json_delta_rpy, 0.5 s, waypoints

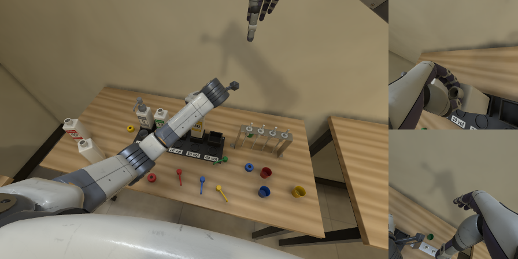R 624 -26 573, 0 0 -100, 100 0 0, 96, tips 15 -12 123, 21 106 124, 4 106 125, -13 107 122, -28 104 102. L 612 104 222, 1 2 -100, -73 -68 -2, 19, tips 15 -30 124, 25 -63 125, 7 -64 125, -10 -43 56, -22 -42 51. Base. Head 12 54. Camera 121 16 772, 58 13 -81, 22 -98 0

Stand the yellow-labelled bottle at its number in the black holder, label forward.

{"right": {"position": {"x": 0.1, "y": 0.2, "z": 0.0}}, "left": {"position": {"x": 2.2, "y": 1.5, "z": -22.8}, "rotation": {"roll": -0.7, "pitch": -0.6, "yaw": 2.0}, "grip": 0.04, "thumb": {"thumb_x": 4.0, "thumb_y": -28.0, "thumb_z": -11.0}, "index": {"index_x": -4.0, "index_y": 15.0, "index_z": -5.0}, "middle": {"middle_x": -0.8, "middle_y": 13.9, "middle_z": -6.0}, "ring": {"ring_x": -0.1, "ring_y": -0.2, "ring_z": -0.1}, "little": {"little_x": 0.4, "little_y": 0.0, "little_z": -0.1}}}
